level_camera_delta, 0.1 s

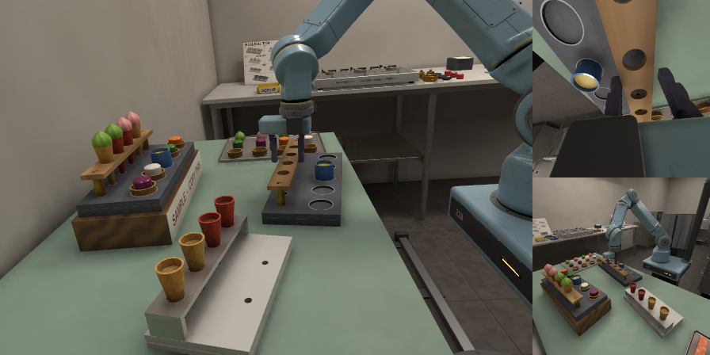R 50 253 748, 0 100 0, -98 0 20, 46. Base. Camera 1186, -3 37 93, 100 8 0

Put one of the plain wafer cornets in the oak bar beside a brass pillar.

R500496500500500500508 B500500500
